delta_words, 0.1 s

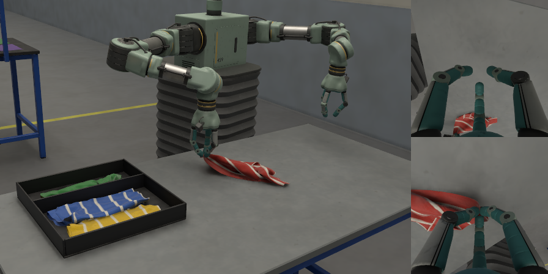R 20 588 1475, 0 100 0, -72 0 69, 3, tips 0 -9 146, 8 5 146, -9 5 146. L 491 520 1762, -5 100 4, 98 5 -21, 31, tips 0 24 147, 20 -11 147, -21 -12 147. Base. Camera 655, 1 34 94, 100 -4 0

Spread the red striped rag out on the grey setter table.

R right 32 away 11 ccw 1 open 27t500525483i469482473m532482473 L down 1 tipaway 0t500500500i499500500m500500500 B495485493
